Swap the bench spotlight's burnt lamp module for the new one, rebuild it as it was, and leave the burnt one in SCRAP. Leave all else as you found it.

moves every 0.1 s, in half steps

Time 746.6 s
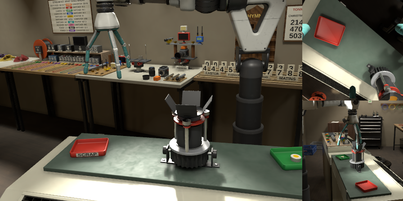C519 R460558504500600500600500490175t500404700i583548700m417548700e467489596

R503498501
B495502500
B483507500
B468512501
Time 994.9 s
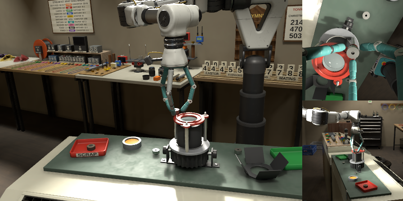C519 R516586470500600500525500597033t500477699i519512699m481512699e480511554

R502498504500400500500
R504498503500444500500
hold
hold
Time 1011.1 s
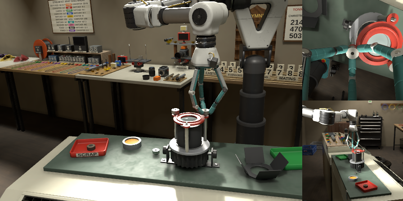C519 R539586464500600500409500542019t500484699i514508699m486507699e487512539

hold
hold
hold
Rt500507498i493495497m507493497
R505498502500488500500t500501500i500500501m500500501
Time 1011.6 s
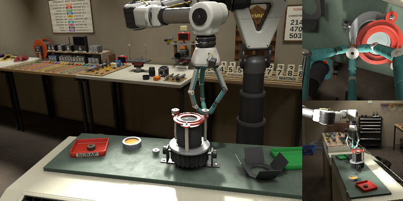C519 R539586464500600500410500544019t500484699i514508699m486508699e487512539

R505498502500448500500t500499500i501500500m499500500
R504498503500404500500t500498500i501500500m499500500
R504500503498372501500t500497500i501500499m498500499e498492501
R503498501498358501500t500497500i502500500m498502500
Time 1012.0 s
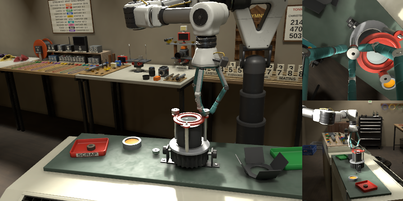C519 R539586464500600500400500494024t500481699i516509699m484508699e487512539

R501496502498354501500t500497500i503501500m497502500
R501496502500352500500m497502500
R501496502500352500500t500498500i501501500e498490501
R504498503500352500500i501501500m499501500
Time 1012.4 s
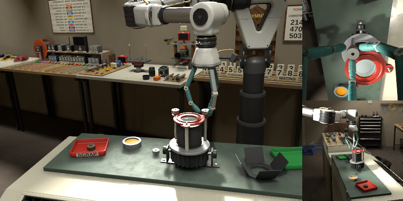C519 R539586464500600500437500422031t500478699i519510699m481510699e487511539

R504496503500352500500
R504496503500352500500t500499500
R501496502500352500500
R501496502500352500500m499501500e498492501
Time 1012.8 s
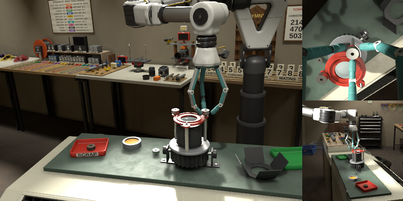C519 R539586464500600500516500401032t500477699i520511699m481511699e487510539

R501498502500352500500
R503496501500352500500
R504498503500352500500
R504496503500352500500e498490501
